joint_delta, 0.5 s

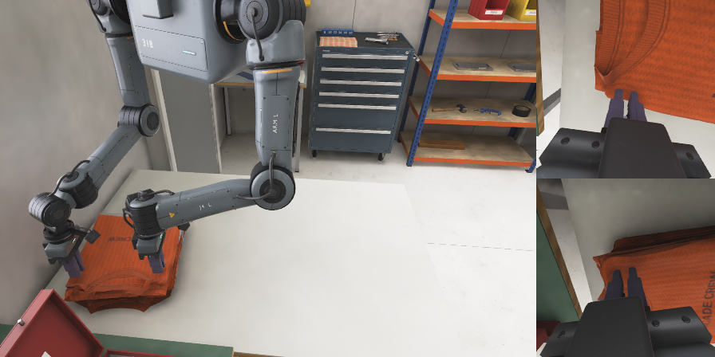R joints -2 -3 -14 84 12 -80 54, 413 -141 114, 4 4 -100, -79 -61 -6, 11. L joints 11 14 -55 87 -61 -74 62, 277 31 112, 4 4 -100, -79 -61 -6, 11. Torso joints 676. Base. Camera 635 647 869, -67 -46 -58, -56 83 0

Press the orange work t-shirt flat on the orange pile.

R480469564464457599475500 L554520360466650528478500 B500500500
